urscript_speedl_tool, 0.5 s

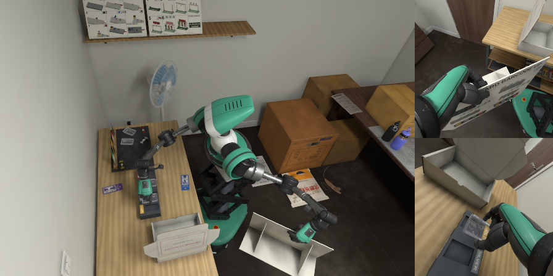R -239 1433 889, 1 100 1, 22 1 -97, 36, tips 15 11 125, 15 80 126, 6 43 70, -10 40 63, -21 39 57. L 526 1326 652, -29 83 48, 52 -28 81, 0, tips 15 -40 124, 22 -52 126, 4 -52 125, -13 -50 121, -27 -48 109. Base. Camera 1553, 5 71 70, 100 -7 0

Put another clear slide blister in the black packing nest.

speedl(in_tool([0.009, 0.045, 0.034, 0.00, -0.01, -0.01]), a=5) # right
rq_move(201) # right
set_thumb([0.002, 0.001, 0.000]) # right
set_index([0.000, 0.000, 0.000]) # right
set_middle([0.000, 0.000, 0.000]) # right
set_ring([0.000, 0.000, 0.000]) # right
set_little([0.000, 0.000, 0.000]) # right
speedl(in_tool([0.000, -0.001, -0.001, 0.00, 0.00, 0.00]), a=5) # left
rq_move(255) # left
set_thumb([-0.002, 0.001, 0.001]) # left
set_index([0.000, 0.001, -0.002]) # left
set_middle([-0.001, 0.002, -0.001]) # left
set_ring([0.000, 0.000, 0.000]) # left
set_little([0.002, 0.002, -0.001]) # left
set_base([0.000, 0.000, 0.000])
